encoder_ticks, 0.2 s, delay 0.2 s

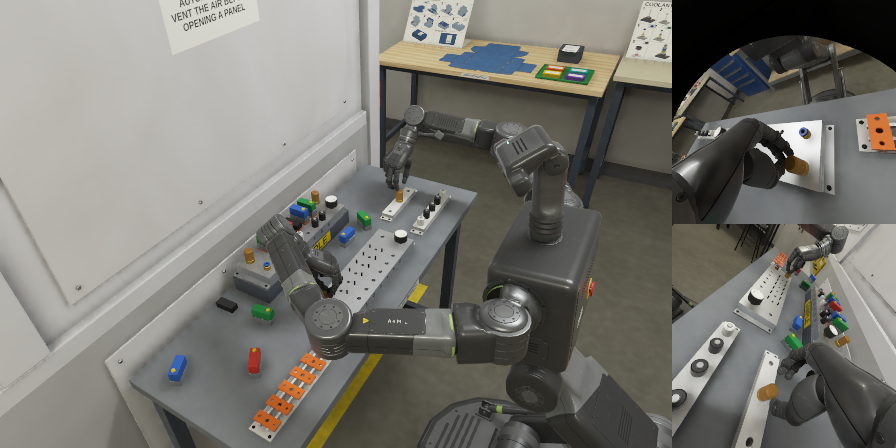R joints 107 55 -97 60 130 -85 -77, 552 -377 91, 1 0 -100, 16 99 0, 36, tips 15 22 124, 24 72 126, 6 73 125, -10 40 66, -22 39 60. L joints 94 30 -78 66 120 -108 -100, 503 158 71, 0 -1 -100, 81 58 0, 0, tips 6 -49 119, 24 -60 126, 6 -59 126, -10 -41 61, -21 -40 55. Torso joints 212. Base. Camera -56 893 970, 46 -66 -60, -84 -53 -6
3260,2678,949,2728,3526,1086,1171,36,15,22,124,24,72,126,6,73,125,-10,40,66,-22,39,60,3114,2389,1166,2802,3413,823,907,0,6,-49,119,24,-60,126,6,-59,126,-10,-41,61,-21,-40,55,212,0,0,2048

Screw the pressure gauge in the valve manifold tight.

3252,2676,950,2724,3523,1091,1165,36,15,21,124,24,71,125,6,72,125,-10,40,66,-21,39,60,3113,2394,1164,2796,3408,820,904,13,14,-31,124,24,-63,125,7,-63,125,-10,-41,64,-22,-40,58,212,0,0,2048
